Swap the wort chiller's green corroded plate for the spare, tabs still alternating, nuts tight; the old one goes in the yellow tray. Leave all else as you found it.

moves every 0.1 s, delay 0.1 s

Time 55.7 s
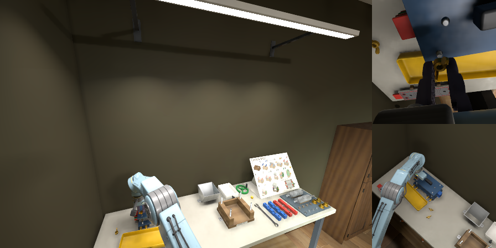C513 R432668403500600500596500527015e479592341

R483501484500478500500
R481502482500476500500
R484504484500479500500
R482509482500475500500
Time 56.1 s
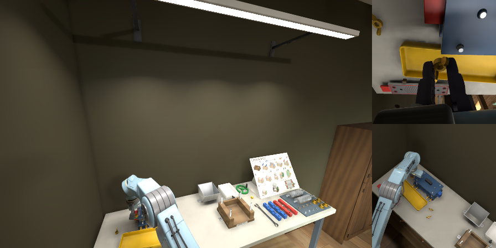C513 R426669397500600500585500553015e477591339

R476515477500469500500
R471520472500463500500
R468523468500458501500
R467525467500457501500
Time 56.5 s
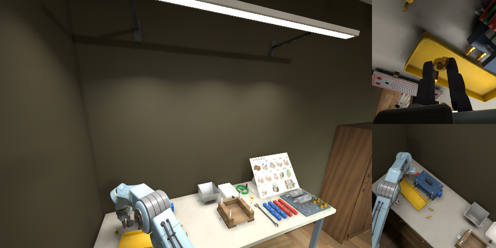C513 R415676387500600500549500587015e472593336

R470526471500460500500
R478522479500472500500
R487517487500483501500
R493517493500489501500
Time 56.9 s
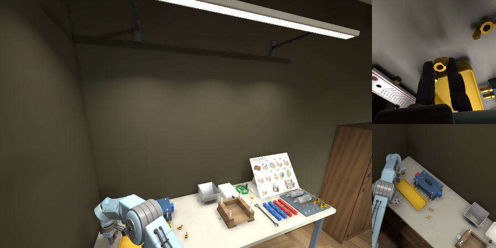C513 R404686376500600500501500600015e466600334

R494519494500491500500
R496516496
R499511499500499500500
R501505501
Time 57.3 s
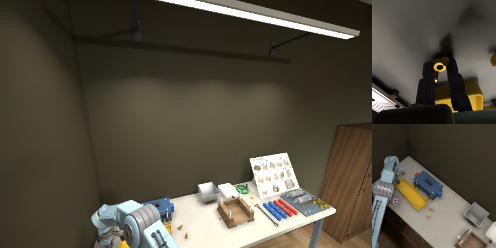C513 R402693373500600500490500600015e464605334

hold
hold
R500502500500500500510
R500502500500500500509
hold
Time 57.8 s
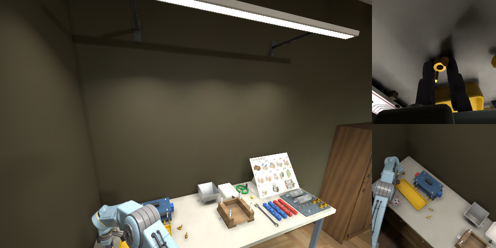C513 R402694374500600500490500600015e463606334

hold
R500496500
R500489498
R502483499
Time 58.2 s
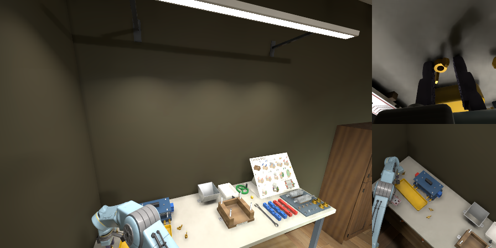C513 R402694373500600500490500600024e463606334

R505479502
R513477510500499500506
R522477520500497500500
R530479527500497500500
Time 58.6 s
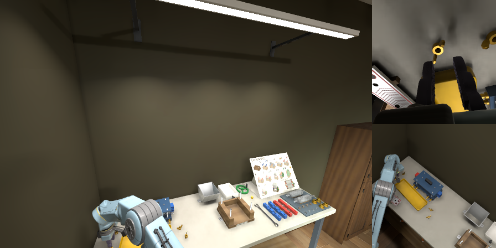C513 R404685375500600500490500599024e467599334

R532480529499497500500
R534479530499496500500
R535479530500496500500
R534481530500496500500
